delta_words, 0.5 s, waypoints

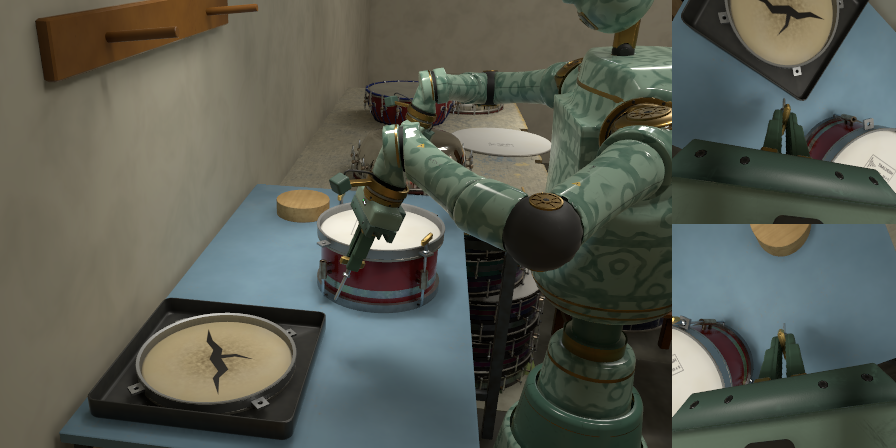R 156 478 1486, -33 94 7, 38 6 92, 7. L 38 478 976, -34 94 2, -20 -10 98, 7. Base. Camera 649, 1 39 92, 100 -2 0

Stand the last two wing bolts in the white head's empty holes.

R right 22 up 59 near 74 tipnear 8 cw 27 tipright 13 close 7 L left 40 up 59 away 75 tipaway 8 ccw 36 tipright 15 close 7 B500500500
